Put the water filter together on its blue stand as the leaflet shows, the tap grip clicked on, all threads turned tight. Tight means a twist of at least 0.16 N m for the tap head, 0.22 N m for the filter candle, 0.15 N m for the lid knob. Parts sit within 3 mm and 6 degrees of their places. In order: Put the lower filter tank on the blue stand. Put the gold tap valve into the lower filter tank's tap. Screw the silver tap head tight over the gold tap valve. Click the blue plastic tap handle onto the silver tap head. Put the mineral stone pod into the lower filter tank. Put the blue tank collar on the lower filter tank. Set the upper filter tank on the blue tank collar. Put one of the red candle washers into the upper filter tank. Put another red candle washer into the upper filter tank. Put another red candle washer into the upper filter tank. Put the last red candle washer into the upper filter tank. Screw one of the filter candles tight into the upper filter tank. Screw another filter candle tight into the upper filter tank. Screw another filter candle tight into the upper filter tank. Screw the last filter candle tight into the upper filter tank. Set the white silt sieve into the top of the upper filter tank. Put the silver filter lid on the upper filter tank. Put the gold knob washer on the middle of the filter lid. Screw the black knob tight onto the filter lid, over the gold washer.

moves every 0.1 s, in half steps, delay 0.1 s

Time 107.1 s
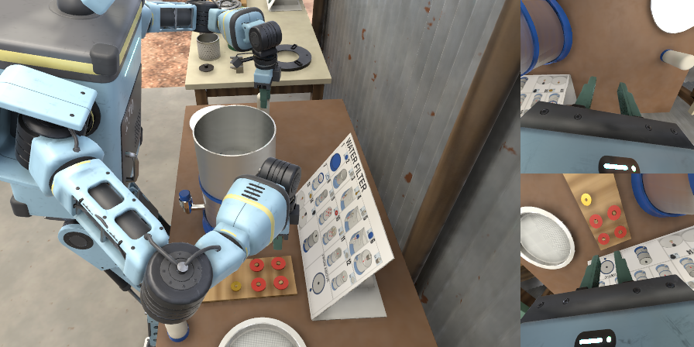C544 R509696395501600500506500600025e466632330 L502676514500600500520500598039e452631572

R504556524501450488500
R504564526503444486500
R504564528503444488528
R504558526503452490500
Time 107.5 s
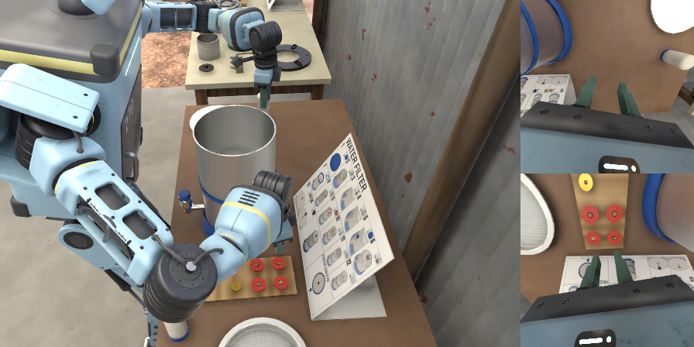C544 R510707400508600502473500596025e467637333 L502676514500600500520500598039e452631572

R502552522505460490500
R499548516506468494500
R501542512504478496500
R501534508502486496500
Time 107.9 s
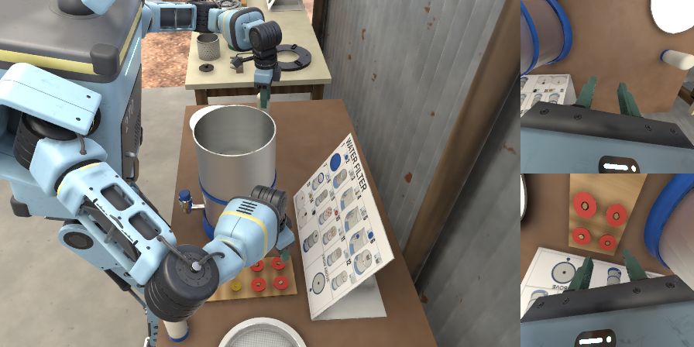C544 R510720404513599509443500582053e466641336 L502676514500600500520500598039e452631572

R500524504
R500514502500498500500
hold
hold
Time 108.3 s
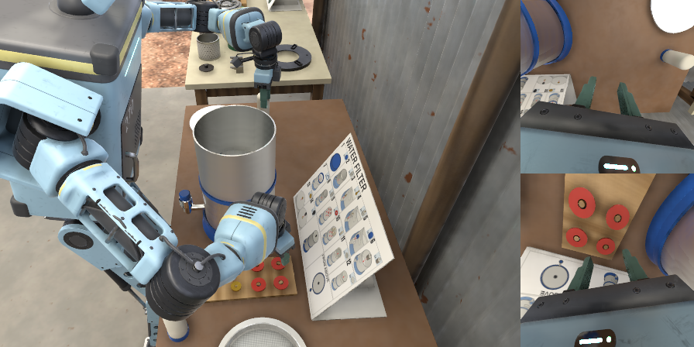C544 R510725405514599510439500579053e466644338 L502676514500600500520500598039e452631572

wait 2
R502514498
R504530498
R502540500
R502538502502500500500
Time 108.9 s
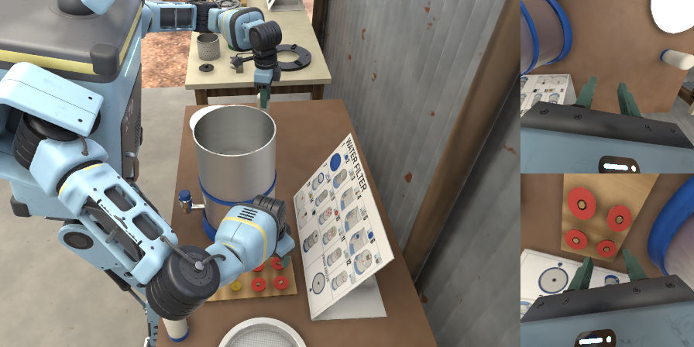C544 R510728405513599510439500579053e466645339 L502676514500600500520500598039e452631572

R502532500
R502520500
R500510500
hold
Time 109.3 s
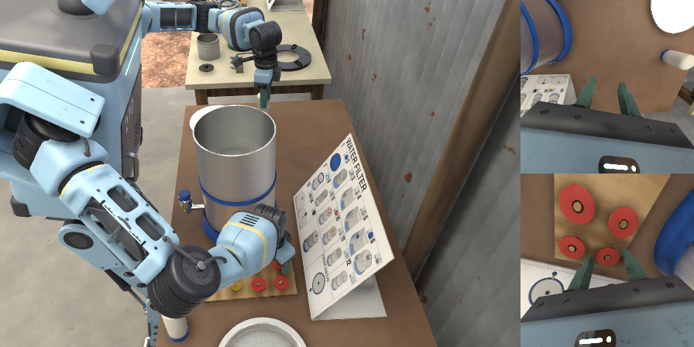C544 R511735405513599511439500579053e466648341 L502676514500600500520500598039e452631572

hold
R500500500500500500496
hold
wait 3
R500500500500500500496
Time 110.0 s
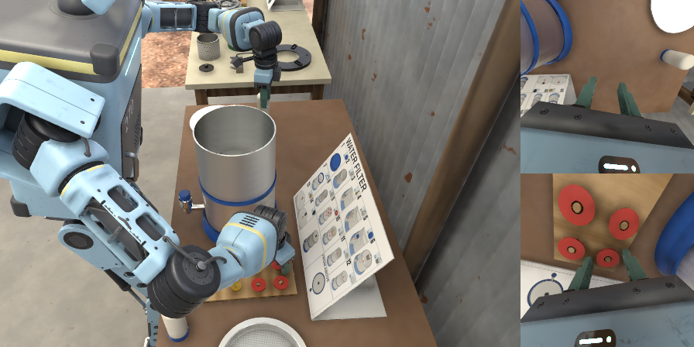C544 R511736405513599511439500579049e466648341 L502676514500600500520500598039e452631572

hold
R500500500500500500496
hold
R500500500500500500496
